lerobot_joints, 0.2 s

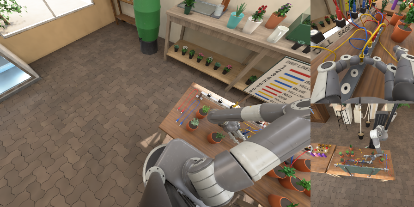R joints 27 61 30 124 94 -104 107, 534 -213 68, 31 -83 -46, -93 -37 5, 6, tips 0 -17 158, 30 95 176, 0 12 161, -30 95 176. Torso joints 746. Base. Head 35 61. Camera -6 194 857, 40 28 -87, 57 -82 0
{"j1.pos": 27.5, "j2.pos": 61.0, "j3.pos": 30.1, "j4.pos": 124.0, "j5.pos": 94.1, "j6.pos": -103.6, "j7.pos": 107.1, "grip.pos": 4, "thumb_x.pos": 0.0, "thumb_y.pos": -17.5, "thumb_z.pos": 158.4, "index_x.pos": 30.3, "index_y.pos": 94.9, "index_z.pos": 176.2, "middle_x.pos": 0.0, "middle_y.pos": 11.7, "middle_z.pos": 161.3, "ring_x.pos": -30.3, "ring_y.pos": 94.6, "ring_z.pos": 176.5, "t1.pos": 745.8, "forward.pos": 0.0, "left.pos": 0.0, "turn_left.pos": 0.0, "pan.pos": 35.1, "tilt.pos": 60.8}

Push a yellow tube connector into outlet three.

{"j1.pos": 27.4, "j2.pos": 61.3, "j3.pos": 29.9, "j4.pos": 123.7, "j5.pos": 94.0, "j6.pos": -103.5, "j7.pos": 107.1, "grip.pos": 0, "thumb_x.pos": 0.0, "thumb_y.pos": -1.5, "thumb_z.pos": 148.4, "index_x.pos": 30.3, "index_y.pos": 93.9, "index_z.pos": 176.2, "middle_x.pos": 0.0, "middle_y.pos": -13.3, "middle_z.pos": 144.3, "ring_x.pos": -30.3, "ring_y.pos": 94.2, "ring_z.pos": 176.5, "t1.pos": 745.7, "forward.pos": 0.0, "left.pos": 0.0, "turn_left.pos": 0.0, "pan.pos": 35.1, "tilt.pos": 60.8}
